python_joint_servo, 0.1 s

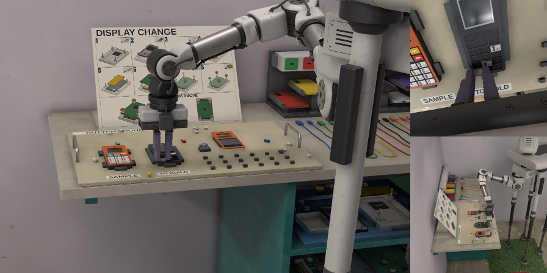R joints 39 107 -102 115 -79 72 100, 666 126 37, 0 0 -100, -46 -89 0, 14. Torso joints 644. Base. Camera -525 1120 633, 68 -65 -33, -68 -73 3
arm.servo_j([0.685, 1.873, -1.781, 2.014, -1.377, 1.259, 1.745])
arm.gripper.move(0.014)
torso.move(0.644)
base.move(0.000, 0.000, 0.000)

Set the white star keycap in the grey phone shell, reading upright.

arm.gripper.move(0.029)
